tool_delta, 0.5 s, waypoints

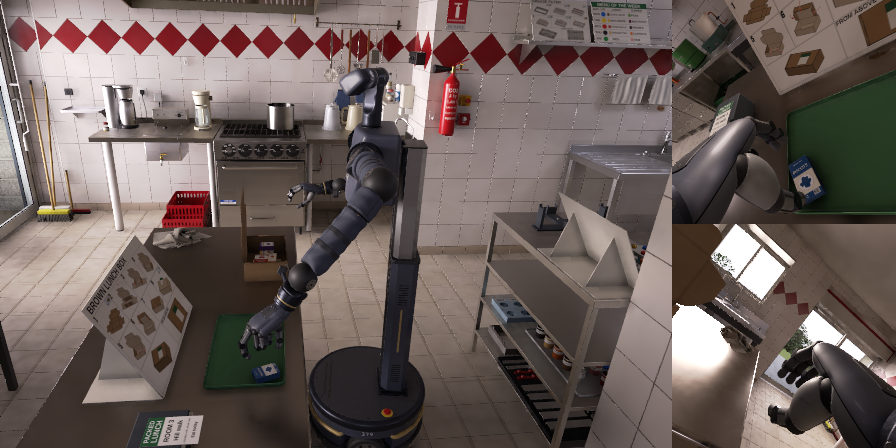R -164 738 2044, -66 74 -8, -74 -67 -10, 35, tips 15 22 124, 21 73 125, 4 72 125, -13 73 122, -28 75 109. L -163 770 1011, 0 100 0, 90 -1 44, 69, tips 15 -7 125, 24 -92 126, 6 -89 125, -9 -40 65, -21 -39 59. Base. Camera 1740, 1 38 93, 100 -3 0

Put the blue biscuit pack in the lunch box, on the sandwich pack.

R500500500500500500501t500500500i500500500m500500499r500500500l500500500 L499501500501500499504t500504499i500501500m500498500r499500501l500500500 B500500500
